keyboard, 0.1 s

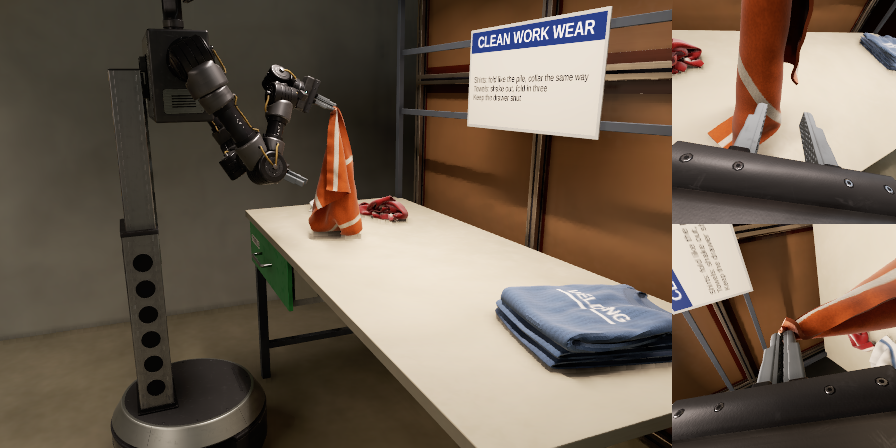R -16 57 1857, 85 41 33, -39 91 -15, 3. L -123 315 1856, 89 42 -17, -19 0 -98, 40. Base. Camera 1340, 0 24 97, 100 1 0

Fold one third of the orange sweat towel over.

R> x3 L> d13 s16 q2
